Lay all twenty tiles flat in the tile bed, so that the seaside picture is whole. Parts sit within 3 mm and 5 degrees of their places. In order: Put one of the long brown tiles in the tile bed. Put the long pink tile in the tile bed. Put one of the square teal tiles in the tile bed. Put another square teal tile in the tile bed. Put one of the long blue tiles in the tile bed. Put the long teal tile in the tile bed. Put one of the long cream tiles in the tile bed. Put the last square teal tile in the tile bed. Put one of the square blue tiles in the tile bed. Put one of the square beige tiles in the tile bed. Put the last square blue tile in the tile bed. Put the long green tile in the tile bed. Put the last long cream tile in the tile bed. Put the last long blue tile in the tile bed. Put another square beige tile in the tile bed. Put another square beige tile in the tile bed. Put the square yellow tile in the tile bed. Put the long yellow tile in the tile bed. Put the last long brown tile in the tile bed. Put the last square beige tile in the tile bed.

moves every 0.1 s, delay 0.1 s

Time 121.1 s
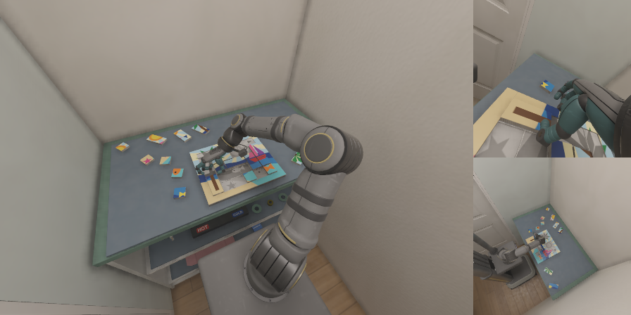C549 R473634343493595469402487483029t513510591i513569591m505536562e542564306

B500532500
B500546500
B500555500
B500556500
B501550500
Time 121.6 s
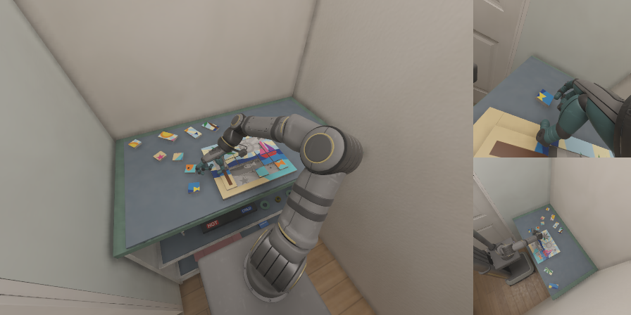C548 R474631345492595469402487483029t513510591i513569591m505536562e543561307

B501537500
B500521500
hold
hold
hold
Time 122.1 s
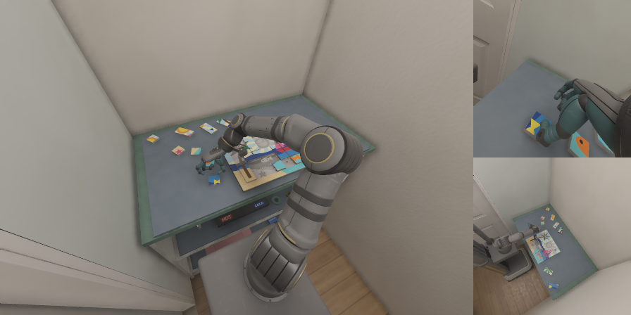C548 R477631345493595469402487482029t513510591i513569591m505536562e547560308

hold
hold
hold
hold
R500502500
R500505500
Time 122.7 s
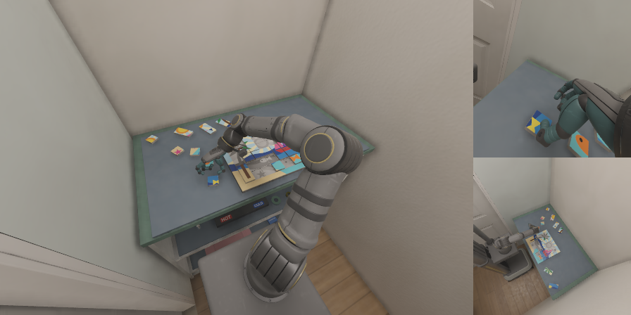C548 R477631345493595469402487482029t513510591i513569591m505536562e546560308

R501511501
R501515501
R501518501
R501519501
R501519500500500501500
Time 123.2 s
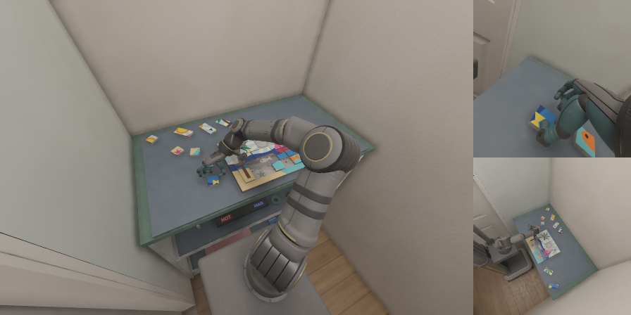C548 R477636345493595469402487482029t513510591i513569591m505536562e546562310

R501518501
R501513500
R500509500
R500504500
hold
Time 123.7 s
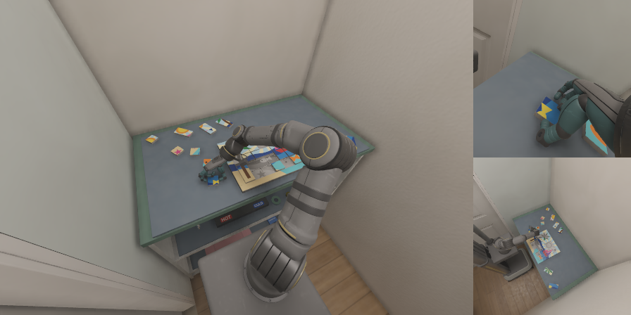C548 R477642345492595469403486482029t513510591i513569591m505536562e548565313

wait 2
Rt501505500i500495500
hold
Rt500505500i500495500
Rt500503500i500495500
Rt500500499i500498500
Rt500503499i501495499m500500498
